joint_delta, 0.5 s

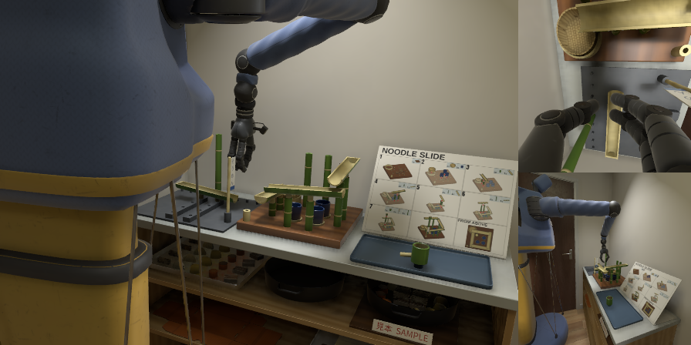R joints 96 28 -117 104 -60 -9 -3, 770 -86 973, 16 6 -99, -96 23 -14, 17, tips 0 -20 177, 15 19 178, -15 19 178. Torso joints 865. Base. Camera -751 -500 1341, 94 22 -24, 23 -97 3

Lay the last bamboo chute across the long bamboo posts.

R455389493478502401580499t500500500i500499500m500500500 T498 B500500500
